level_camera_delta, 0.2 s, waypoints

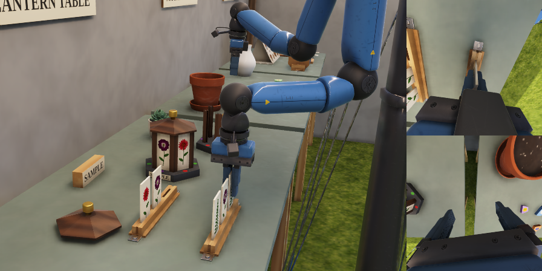R 133 323 1891, -5 100 5, 5 -5 100, 94. L 85 471 1054, 0 100 0, 96 0 -27, 8. Base. Camera 538, 1 30 95, 100 -4 0

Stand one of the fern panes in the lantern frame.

R500500500 L500500500500500500493 B500500500
